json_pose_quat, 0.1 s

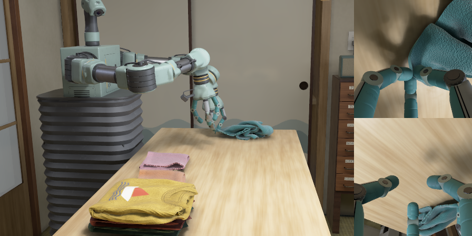R 545 -156 946, 13 12 -98, -22 97 9, 45, tips 0 -31 147, 27 15 147, -26 15 147. L 554 66 859, 12 4 -99, 92 37 12, 2, tips 0 9 144, 5 -6 143, -6 -8 143. Base. Camera 737 -1786 1290, -19 96 -20, 98 18 -3
{"right": {"position": [0.545, -0.156, 0.946], "rotation": [0.072, -0.110, 0.990, 0.054], "gripper": 0.045, "thumb": [0.000, -0.031, 0.147], "index": [0.027, 0.015, 0.147], "middle": [-0.026, 0.015, 0.147]}, "left": {"position": [0.554, 0.066, 0.859], "rotation": [0.036, 0.561, 0.826, 0.050], "gripper": 0.002, "thumb": [0.000, 0.009, 0.144], "index": [0.005, -0.006, 0.143], "middle": [-0.006, -0.008, 0.143]}, "base": [0.000, 0.000, 0.000]}

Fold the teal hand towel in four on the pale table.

{"right": {"position": [0.546, -0.156, 0.946], "gripper": 0.046, "thumb": [0.000, -0.031, 0.146]}, "left": {"position": [0.544, 0.066, 0.869], "rotation": [0.035, 0.561, 0.825, 0.050], "gripper": 0.010, "thumb": [0.000, -0.009, 0.133], "index": [-0.012, 0.007, 0.127], "middle": [0.013, 0.007, 0.127]}}
